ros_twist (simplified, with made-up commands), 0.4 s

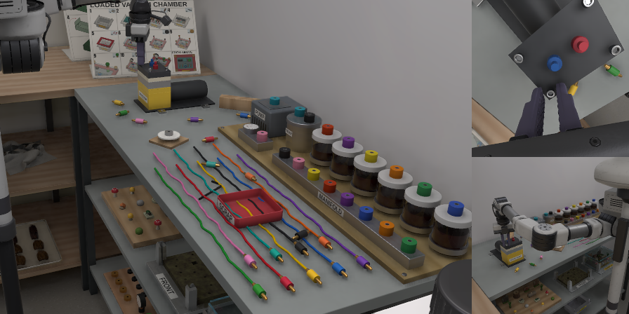R 699 277 142, 0 0 -100, -55 -84 0, 16. Base. Camera -174 -1436 680, 54 73 -41, 82 -58 5

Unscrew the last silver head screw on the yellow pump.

twist: {linear: {x: 0.000, y: 0.000, z: -0.001}, angular: {x: 0.00, y: 0.00, z: -2.06}}
gripper: {position: 0.016}
cmd_vel: {linear: {x: 0.000, y: 0.000}, angular: {z: 0.000}}
